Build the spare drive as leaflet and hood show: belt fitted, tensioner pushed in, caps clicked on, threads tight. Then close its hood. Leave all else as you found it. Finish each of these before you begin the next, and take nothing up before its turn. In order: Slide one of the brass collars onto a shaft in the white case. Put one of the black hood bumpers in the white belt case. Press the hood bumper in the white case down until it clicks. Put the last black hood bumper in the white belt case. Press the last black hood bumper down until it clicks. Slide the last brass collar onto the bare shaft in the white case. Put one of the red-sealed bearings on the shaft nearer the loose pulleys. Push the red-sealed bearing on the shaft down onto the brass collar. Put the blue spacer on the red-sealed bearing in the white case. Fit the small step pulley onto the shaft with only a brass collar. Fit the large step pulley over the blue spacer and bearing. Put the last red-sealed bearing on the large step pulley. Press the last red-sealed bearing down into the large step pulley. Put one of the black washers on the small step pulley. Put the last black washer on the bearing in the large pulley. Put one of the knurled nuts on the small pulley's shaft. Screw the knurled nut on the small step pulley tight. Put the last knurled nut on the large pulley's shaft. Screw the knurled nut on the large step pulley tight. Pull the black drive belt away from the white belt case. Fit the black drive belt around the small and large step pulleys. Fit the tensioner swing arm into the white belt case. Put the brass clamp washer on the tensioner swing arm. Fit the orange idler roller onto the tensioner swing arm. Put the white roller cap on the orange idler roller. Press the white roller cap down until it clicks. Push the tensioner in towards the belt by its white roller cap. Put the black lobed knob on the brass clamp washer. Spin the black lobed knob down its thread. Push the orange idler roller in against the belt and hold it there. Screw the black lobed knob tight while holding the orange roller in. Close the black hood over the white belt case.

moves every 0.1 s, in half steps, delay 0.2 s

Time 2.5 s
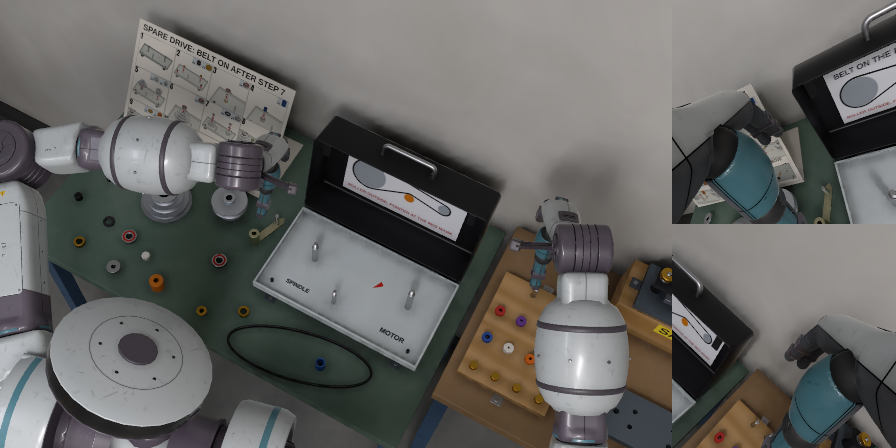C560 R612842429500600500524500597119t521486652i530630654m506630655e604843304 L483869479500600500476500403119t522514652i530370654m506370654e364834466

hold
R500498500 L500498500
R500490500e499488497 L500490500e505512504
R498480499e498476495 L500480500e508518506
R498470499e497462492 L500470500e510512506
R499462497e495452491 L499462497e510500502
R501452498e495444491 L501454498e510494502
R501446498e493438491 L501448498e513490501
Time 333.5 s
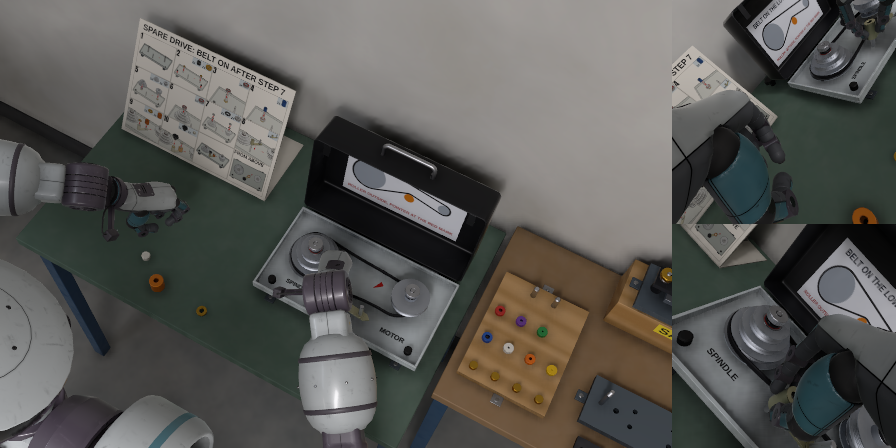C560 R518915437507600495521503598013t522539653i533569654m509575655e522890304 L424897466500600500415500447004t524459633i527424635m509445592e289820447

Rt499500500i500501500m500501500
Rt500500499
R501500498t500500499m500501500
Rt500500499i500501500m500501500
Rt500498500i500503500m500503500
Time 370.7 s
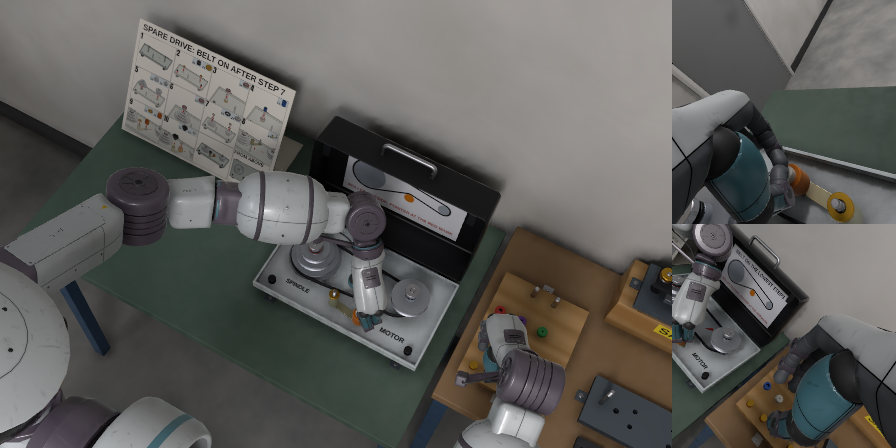C560 R586854378500600500514500599034t521530653i534585655m509585654e545858265 L534916426500600500471500596000t524450631i528436633m509446585e424839444

Lm500499497
hold
Lt504476487i504522487m500498498
L498524504t504479489i504519489
L498512504t503482491i503517491
L498500506t503483492i503515492
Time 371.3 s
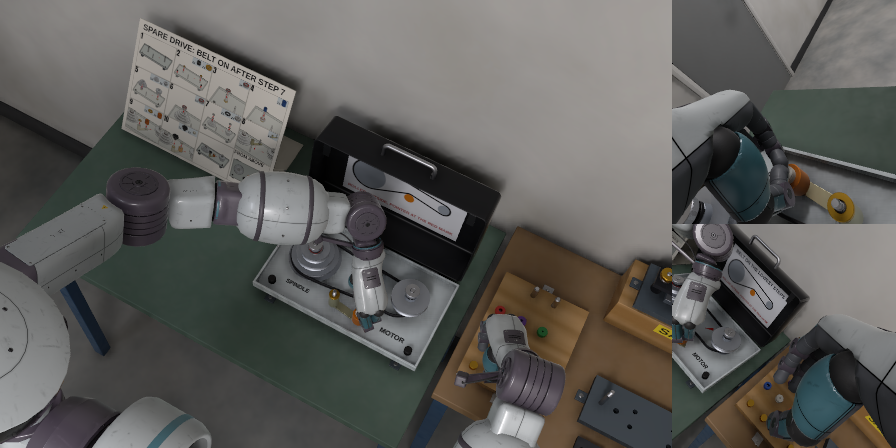C560 R586854378500600500514500599034t521530653i534585655m509585654e545858265 L534916426500600500471500596000t524450631i529436633m509445579e424839444

L498492504t503484492i503514492
L498490504t502491495i501507496m500501503e496488505
Lt501504499i499493500m500501507
Lt500514502i498483501m500502511
Lt500515503i498483502m500501507
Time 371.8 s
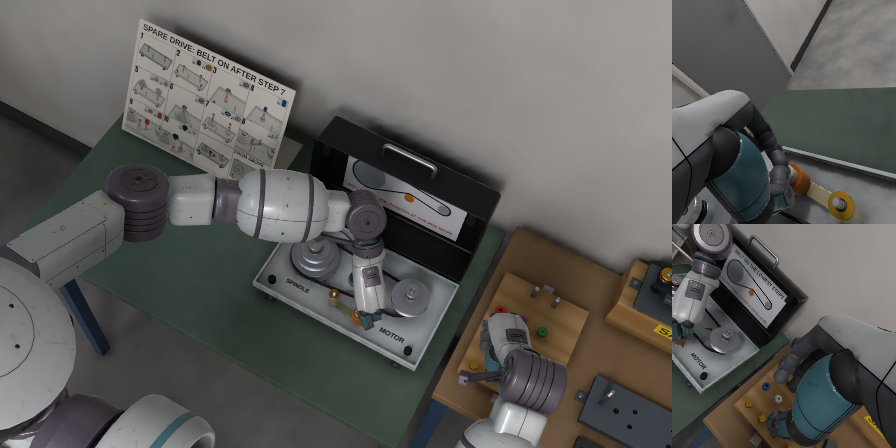C560 R587854378500600500514500599034t521530653i534585655m509585654e545858265 L534915427500600500471500596000t524450632i528437634m509444579e423838446

Lt500511501m500500507
Lm500500505
Lt500501499
L498504499
L498512499
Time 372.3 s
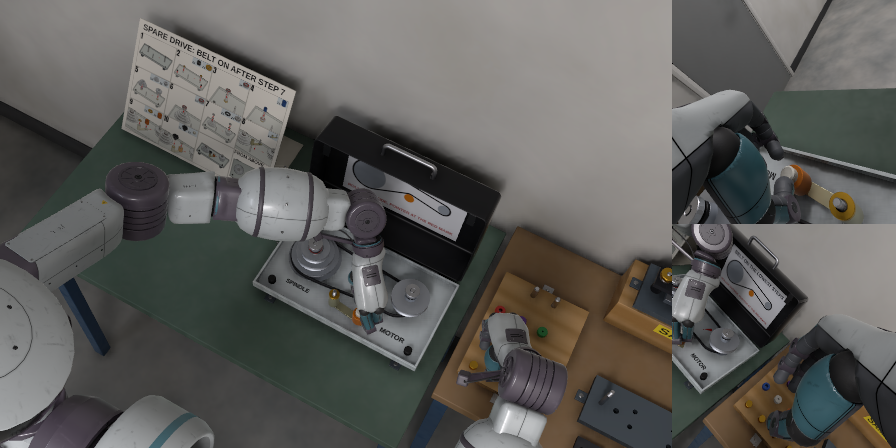C560 R587854378500600500514500599034t521530653i534585655m509585654e545858265 L534914427500600500471500596012t524465633i526419636m509446591e423837446

L498518499
L501522498
L501518498
hold
hold
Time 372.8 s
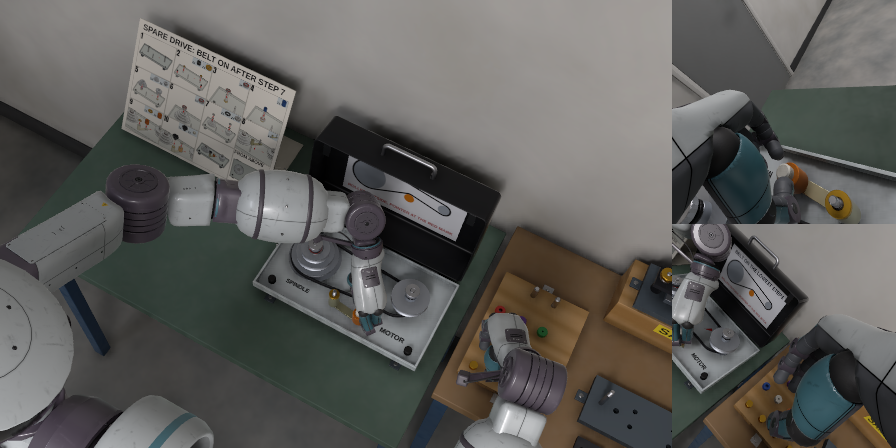C560 R587854378500600500514500599034t521530653i534585655m509585654e545858265 L534917427500600500471500596012t524465633i526418636m509446593e423839445

hold
Lt500497500i500504500
Lt500495500i500505500
Li500505500
L500502500t500502500i501505500
